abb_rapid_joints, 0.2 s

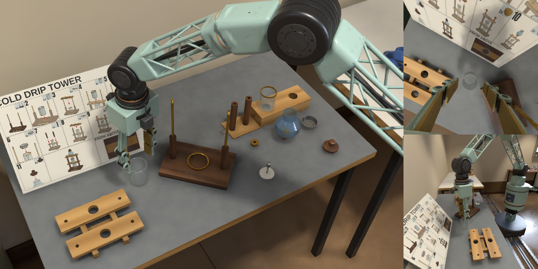R joints -10 52 76 0 52 18, 954 161 111, 0 0 -100, -15 -99 0, 80. Torso joints 27. Base. Camera 300 893 1275, 35 -58 -74, -84 -54 3
MoveAbsJ [-9.9,51.7,76.1,0.0,52.0,18.3], vmax, fine, tool0;
g_MoveTo 79.6;
Set_torso [26.7];
Set_base [0.0,0.0,0.0];

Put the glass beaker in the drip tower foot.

MoveAbsJ [-9.9,52.3,76.0,0.1,51.5,11.4], vmax, fine, tool0;
